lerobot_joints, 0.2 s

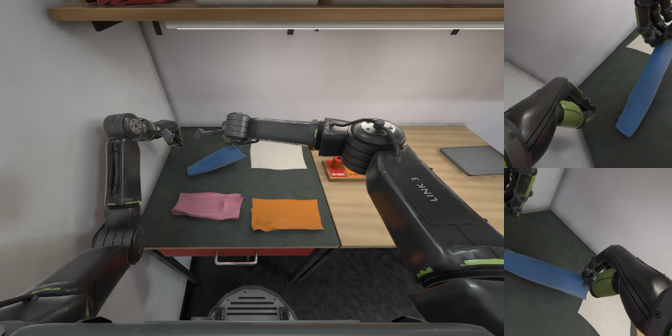R joints 86 6 -97 75 -138 59 -108, 613 84 969, 19 5 -98, 95 23 20, 0, tips 16 46 121, 21 55 125, 4 55 124, -12 53 121, -27 54 109. L joints 37 17 2 92 28 -83 -13, 610 280 969, 18 -4 -98, -95 24 -18, 0, tips 14 -42 124, 21 -51 126, 4 -51 125, -12 -51 122, -27 -53 109. Torso joints 448. Base. Head 0 49. Camera 103 2 1414, 66 0 -75, 0 -100 0
{"right_j1.pos": 86.3, "right_j2.pos": 5.5, "right_j3.pos": -96.9, "right_j4.pos": 74.8, "right_j5.pos": -137.7, "right_j6.pos": 59.5, "right_j7.pos": -107.7, "right_grip.pos": 0, "right_thumb_x.pos": 15.6, "right_thumb_y.pos": 46.4, "right_thumb_z.pos": 121.0, "right_index_x.pos": 21.0, "right_index_y.pos": 55.3, "right_index_z.pos": 124.7, "right_middle_x.pos": 3.6, "right_middle_y.pos": 55.1, "right_middle_z.pos": 124.5, "right_ring_x.pos": -12.3, "right_ring_y.pos": 52.5, "right_ring_z.pos": 121.3, "right_little_x.pos": -27.2, "right_little_y.pos": 54.2, "right_little_z.pos": 109.5, "left_j1.pos": 36.6, "left_j2.pos": 17.3, "left_j3.pos": 2.1, "left_j4.pos": 91.8, "left_j5.pos": 28.0, "left_j6.pos": -82.6, "left_j7.pos": -12.7, "left_grip.pos": 0, "left_thumb_x.pos": 14.0, "left_thumb_y.pos": -42.3, "left_thumb_z.pos": 123.7, "left_index_x.pos": 21.4, "left_index_y.pos": -51.3, "left_index_z.pos": 126.0, "left_middle_x.pos": 3.7, "left_middle_y.pos": -51.4, "left_middle_z.pos": 125.1, "left_ring_x.pos": -12.5, "left_ring_y.pos": -50.7, "left_ring_z.pos": 121.7, "left_little_x.pos": -27.2, "left_little_y.pos": -53.0, "left_little_z.pos": 109.0, "t1.pos": 447.5, "forward.pos": 0.0, "left.pos": 0.0, "turn_left.pos": 0.0, "pan.pos": -0.1, "tilt.pos": 48.7}

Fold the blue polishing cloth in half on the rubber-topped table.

{"right_j1.pos": 86.3, "right_j2.pos": 5.5, "right_j3.pos": -96.9, "right_j4.pos": 74.8, "right_j5.pos": -137.7, "right_j6.pos": 59.5, "right_j7.pos": -107.7, "right_grip.pos": 0, "right_thumb_x.pos": 16.0, "right_thumb_y.pos": 51.1, "right_thumb_z.pos": 119.1, "right_index_x.pos": 20.3, "right_index_y.pos": 51.2, "right_index_z.pos": 122.8, "right_middle_x.pos": 3.9, "right_middle_y.pos": 53.5, "right_middle_z.pos": 123.8, "right_ring_x.pos": -12.3, "right_ring_y.pos": 52.9, "right_ring_z.pos": 121.3, "right_little_x.pos": -27.2, "right_little_y.pos": 54.2, "right_little_z.pos": 109.5, "left_j1.pos": 36.7, "left_j2.pos": 17.2, "left_j3.pos": 2.0, "left_j4.pos": 91.6, "left_j5.pos": 28.0, "left_j6.pos": -82.7, "left_j7.pos": -12.7, "left_grip.pos": 0, "left_thumb_x.pos": 15.0, "left_thumb_y.pos": -45.8, "left_thumb_z.pos": 122.5, "left_index_x.pos": 20.7, "left_index_y.pos": -49.0, "left_index_z.pos": 124.9, "left_middle_x.pos": 3.8, "left_middle_y.pos": -50.9, "left_middle_z.pos": 124.8, "left_ring_x.pos": -12.5, "left_ring_y.pos": -50.8, "left_ring_z.pos": 121.7, "left_little_x.pos": -27.5, "left_little_y.pos": -52.4, "left_little_z.pos": 108.9, "t1.pos": 447.5, "forward.pos": -0.2, "left.pos": 0.0, "turn_left.pos": 0.0, "pan.pos": -0.1, "tilt.pos": 48.7}
